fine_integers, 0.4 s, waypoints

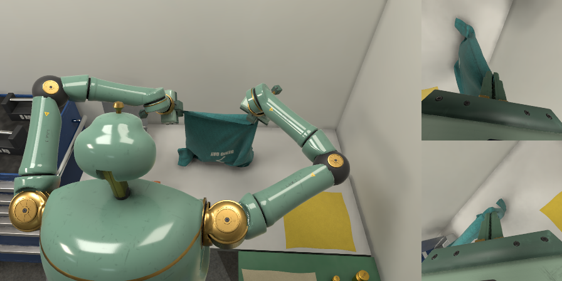R 552 -318 315, 50 -1 -86, -44 -86 -25, 2. L 558 -37 312, 58 -22 -78, 81 15 56, 3. Base. Camera -321 -246 1131, 67 7 -74, 10 -100 -1
55198,-31837,31521,-28099,7679,-7624,209,55834,-3747,31185,16940,18327,3236,326,0,0,0

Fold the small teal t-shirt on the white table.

50131,-32425,27058,-28962,6801,-6469,0,50753,-4347,26619,17270,18672,2834,495,6,-6,0
